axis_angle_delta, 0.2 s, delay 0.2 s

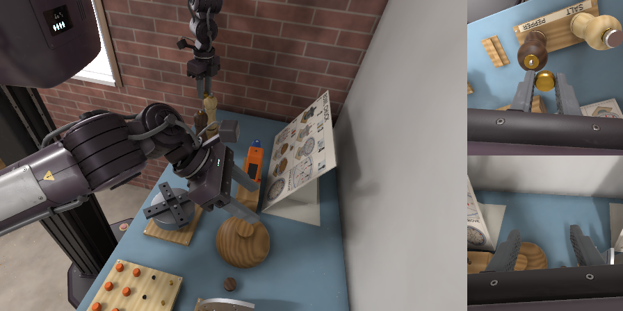R 523 -240 318, 74 0 -67, 0 -100 0, 60. L 364 252 255, 0 1 -100, 55 84 1, 24. Base. Camera 481 -518 680, 1 74 -67, 100 6 8

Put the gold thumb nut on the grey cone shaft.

right position: 0.0 0.0 0.0; rotation: 0.98 -0.09 -0.20 0.1
left position: -1.1 -1.9 -1.3; rotation: -0.02 0.00 1.00 25.6; gripper: 1.8
base: 0.0 0.0 0.0
